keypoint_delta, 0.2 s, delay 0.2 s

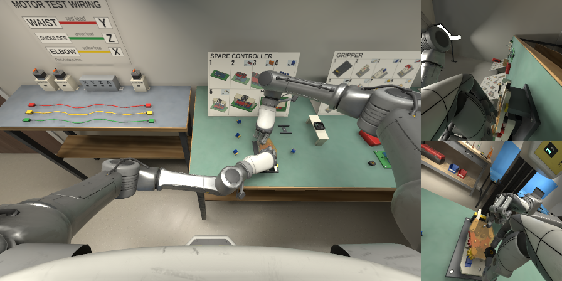R 225 615 438, -1 100 -4, -34 -4 -94, 9, tips 17 33 122, 18 69 123, 7 47 78, -11 44 70. L 224 613 356, 32 59 74, -88 48 0, 0, tips 23 -48 87, 19 -52 134, 7 -47 80, -11 -43 71. Base. Head 0 55. Camera 1531, 0 82 57, 100 0 0

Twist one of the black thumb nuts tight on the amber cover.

R505501497503499486484500529t500507498i501493497m500500495r500500496 L500506501499501499499502500t500501500i502510496m500500500r500500500 B500500500 E501500
